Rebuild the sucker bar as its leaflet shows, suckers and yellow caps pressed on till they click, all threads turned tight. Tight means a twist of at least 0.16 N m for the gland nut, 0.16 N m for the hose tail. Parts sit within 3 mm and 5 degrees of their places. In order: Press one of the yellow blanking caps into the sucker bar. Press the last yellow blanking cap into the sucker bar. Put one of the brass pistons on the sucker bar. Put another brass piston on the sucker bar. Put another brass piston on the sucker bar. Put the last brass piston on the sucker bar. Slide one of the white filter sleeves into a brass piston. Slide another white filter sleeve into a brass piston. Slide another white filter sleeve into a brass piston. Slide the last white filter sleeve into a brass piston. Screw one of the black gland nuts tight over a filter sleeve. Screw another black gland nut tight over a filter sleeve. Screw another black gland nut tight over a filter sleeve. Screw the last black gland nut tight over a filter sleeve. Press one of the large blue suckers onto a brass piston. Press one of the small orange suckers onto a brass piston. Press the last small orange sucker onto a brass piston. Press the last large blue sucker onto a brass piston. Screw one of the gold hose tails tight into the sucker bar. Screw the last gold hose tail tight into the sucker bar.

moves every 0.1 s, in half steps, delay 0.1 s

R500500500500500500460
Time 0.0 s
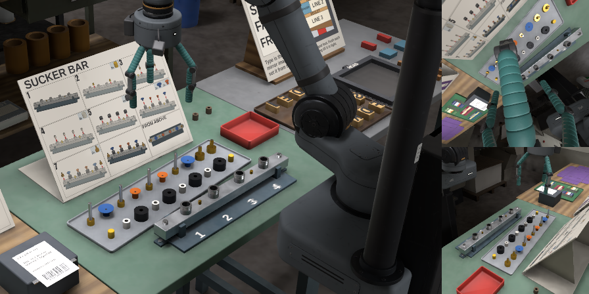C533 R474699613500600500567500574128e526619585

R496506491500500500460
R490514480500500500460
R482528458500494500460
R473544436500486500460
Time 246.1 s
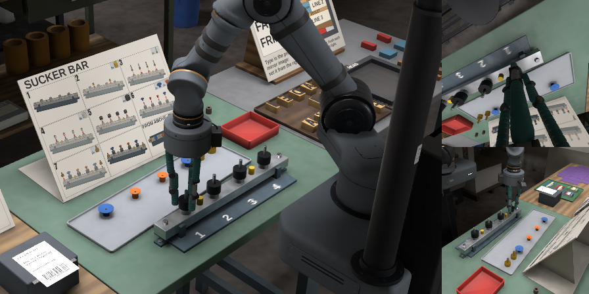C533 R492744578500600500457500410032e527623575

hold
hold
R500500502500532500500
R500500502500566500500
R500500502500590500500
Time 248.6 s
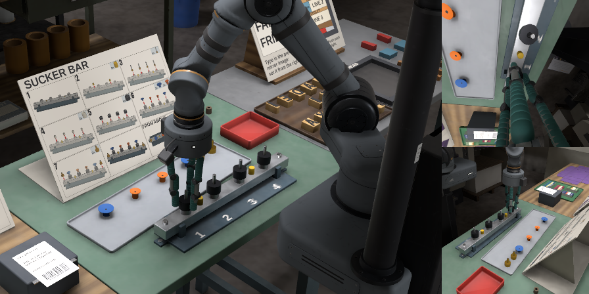C533 R492744578500600500599500515032e528624576

R500500500500610498500
R500500500500610498500
R500500500500612498500
R500500500500612500500e504504501
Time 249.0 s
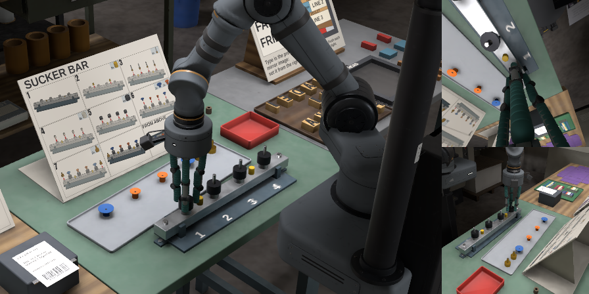C533 R492744578500600500584500446032e527623575

R500500502500606500500
R500500502500586500500
R500500502500560498510
R500500500500532498500
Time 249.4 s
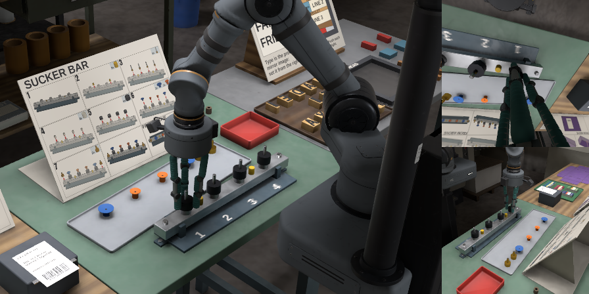C533 R492744578500600500514500401032e528624576

hold
R500500500500500500500
R500500500500494500500
R500500500500468500500
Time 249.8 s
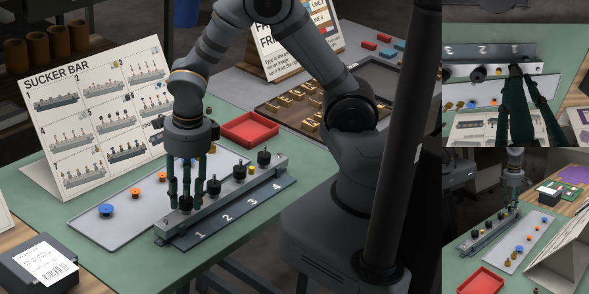C533 R492744578500600500500500400042e528624575

R500500500500438500500
R500500500500414500500
R500500500500400500500
R500500500498394500500
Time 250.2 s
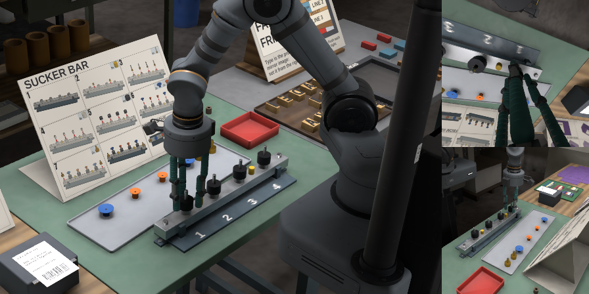C533 R492744578500600500540500408042e527624575

R500500500498392500500
R500500500500392500500
R500500500500394500500
R500500500500392500500
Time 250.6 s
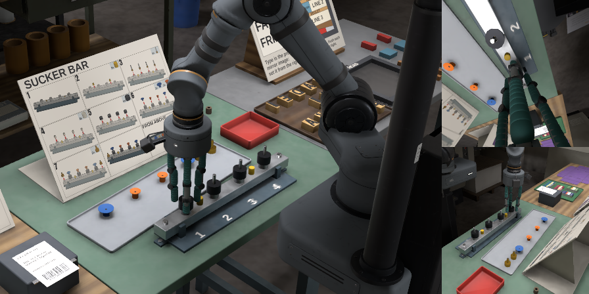C533 R492744578500600500594500465042e527623575

R500500500498392500500
R500500500498394500500
R500500500500394500500
R500500500500392500500e504506501
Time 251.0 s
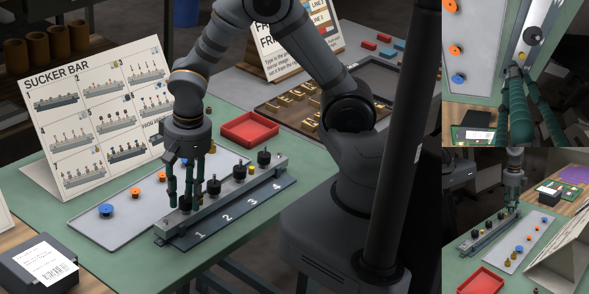C533 R492744578500600500590500543042e527623575

R500500500500394500500
R500500500498394500500
R500500500498392500500
R500500500500394500500
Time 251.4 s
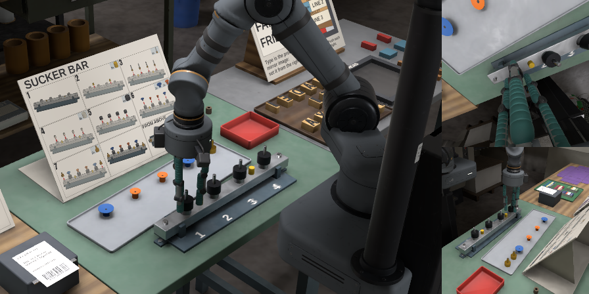C533 R492744578500600500532500595042e528624576

R500500500500394500500
R500500500500392500500
R500500500500392500500
R500500500500392500500
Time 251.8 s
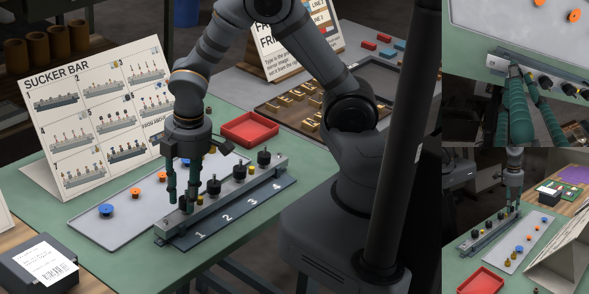C533 R492744578500600500454500589042e528623576

R500500500500392500500
R500500500500392498500
R500500500500394498500
R498500500500394500500
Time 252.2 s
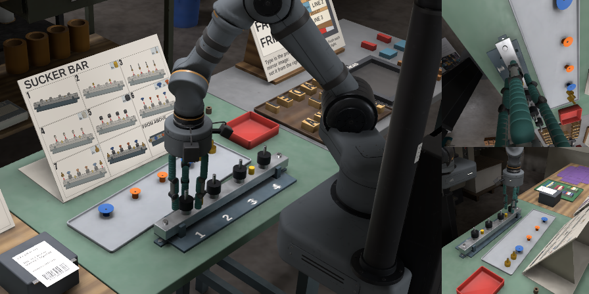C533 R492744578500600500404500528042e527623575

R500500500500392500500
R500500500500392500500
R500500500500398500500e506504501
R500500500500418500500
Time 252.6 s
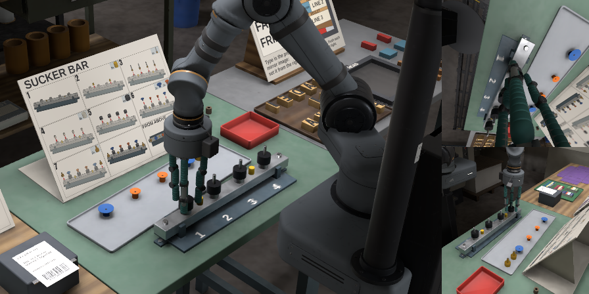C533 R492744578500600500413500451042e527623575

R502500500500442500500
R500500500500470500500
hold
hold
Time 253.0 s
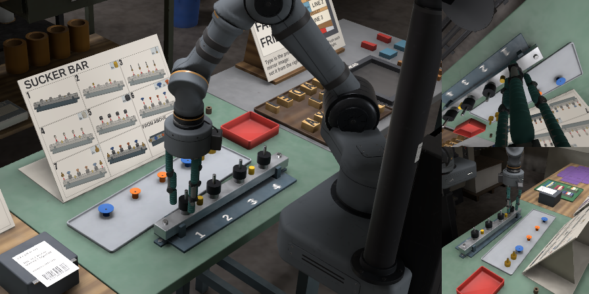C533 R492744578500600500443500418042e528624575

R502500500500500500481
hold
hold
hold
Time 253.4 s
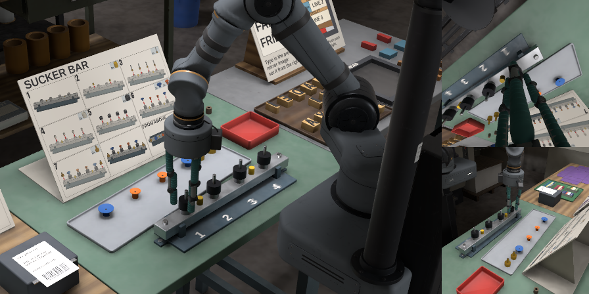C533 R492744578500600500444500417036e528624575

hold
hold
hold
hold
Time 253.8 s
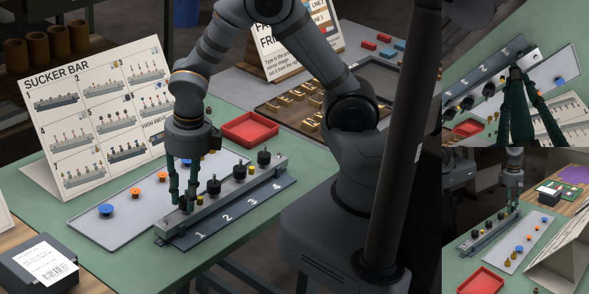C533 R492744578500600501444500417032e528623575

hold
hold
R500500502498528500500
R500500502498558500500
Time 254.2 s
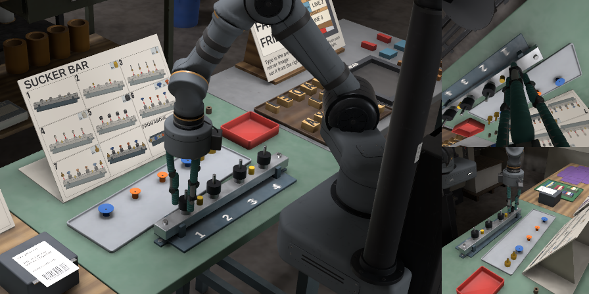C533 R492744578500600501442500418031e528623575

R500500502500580500500
R500500502500590500500
R500500502500594500500
R500500502500596500500
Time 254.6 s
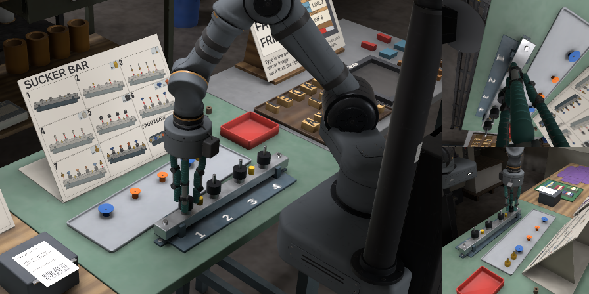C533 R492744578500600500409500458031e527623575

R500500502500596500500
R500500502500598500500
R500500502500596500500
R500500502500596500500
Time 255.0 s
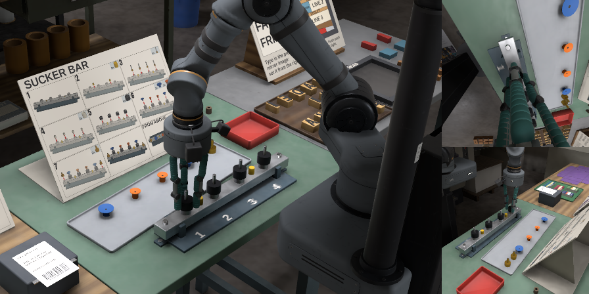C533 R492745578500600500407500537031e527623575

R500500502500596500500
R500500502502596500500e506502499
R500500500502596500500
R500500500502594500500
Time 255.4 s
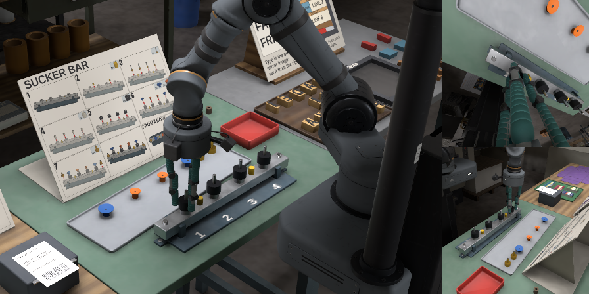C533 R492745578501600500453500588031e527624576

R500500500500576500500
R500500502500562502500
R500500500500546500500
R500500502502520500500
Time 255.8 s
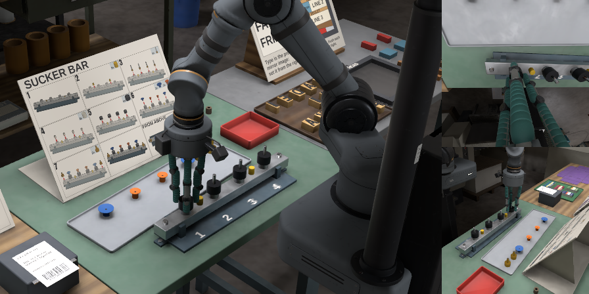C533 R492745578500600500498500600032e528624576

hold
hold
R500500502500502500510
hold
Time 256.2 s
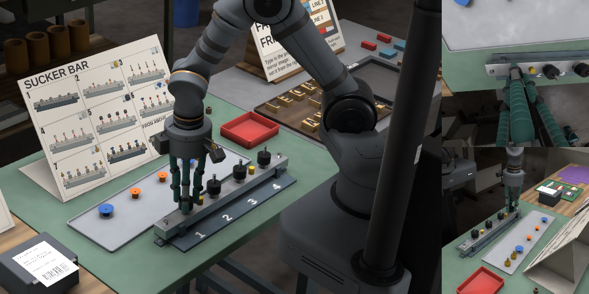C533 R492745578500600500502500600032e528624575

hold
hold
hold
hold
R500486498
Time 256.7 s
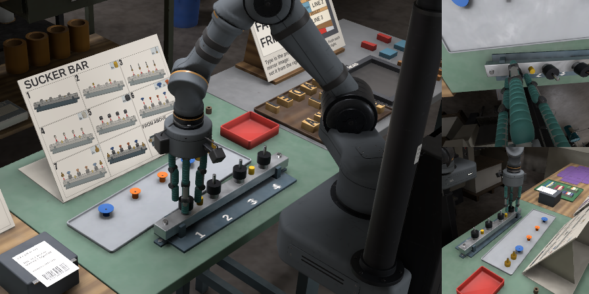C533 R492745578500600500503500600042e528624575

R498466500
R492444500500502500500
R477434504500504500507
R446452508500504498500
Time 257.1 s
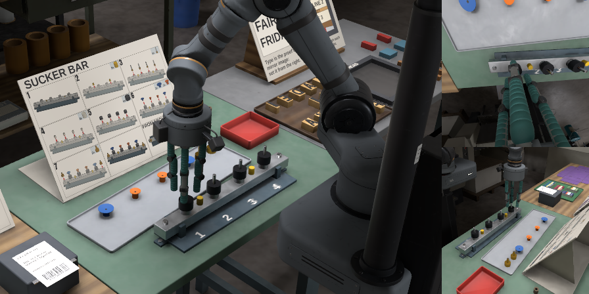C533 R491736578499600500504500600042e531620575

R414476512500506498500
R397494515500508498500
R395504515500508500500
R400514514500506502500
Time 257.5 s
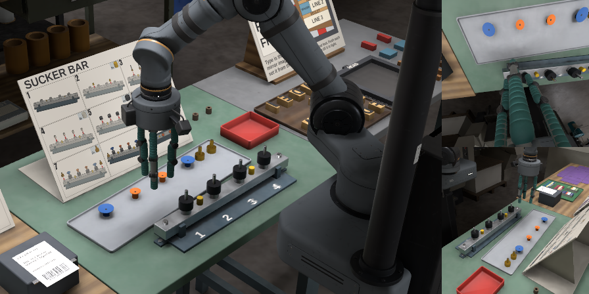C533 R473731581501600500509500600049e523623575

R404524514502506502500
R410542515502508502500
R420560511502508502500
R443576510
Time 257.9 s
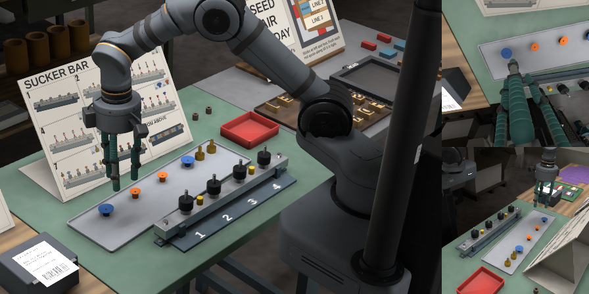C533 R453737585501600499514501599049e506634576

R464582505502502502500
R483566503
R494544501
R498522500
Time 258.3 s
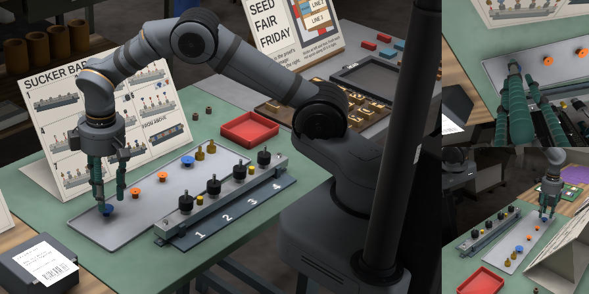C533 R447751586502600500516500599049e495646577

R500508500
hold
hold
hold
R502510500
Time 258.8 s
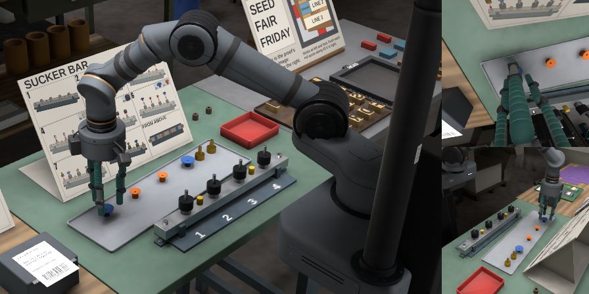C533 R446754586500600500516500599049e495648577

R502518502500500500481
R502518502
R500512502
R500508500
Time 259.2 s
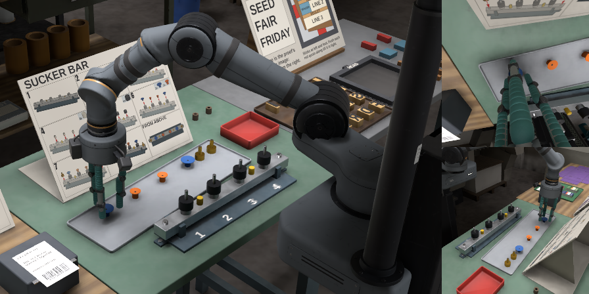C533 R447757586500600500515500599042e494649577

R500506500
R500508498
R500510500
hold
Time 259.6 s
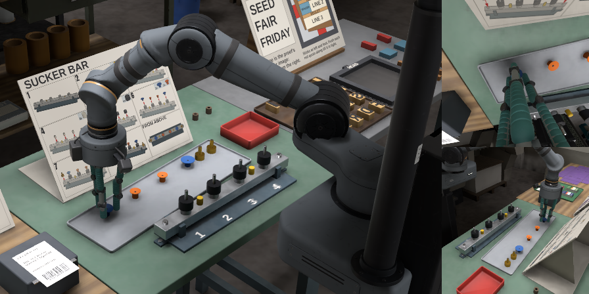C533 R447758586500600500515500599030e494650577

hold
hold
hold
R500484500
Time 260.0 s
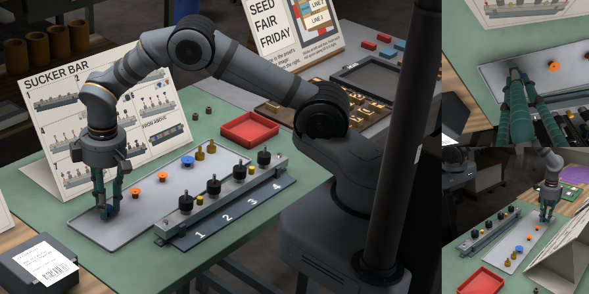C533 R447758586500600500515500599030e494650577

R502460498
R507428497e531462500
R517406497e539448499
R535398497
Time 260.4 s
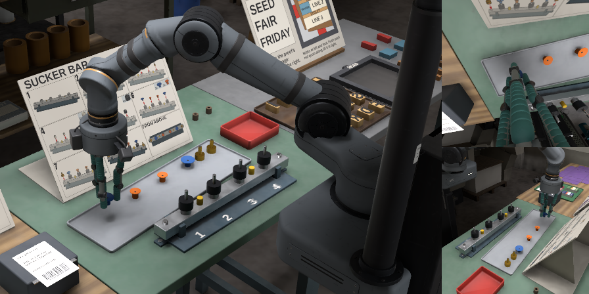C533 R448747586500600500516500599030e497645577

R552404492
R574422487
R592442485
R605466485
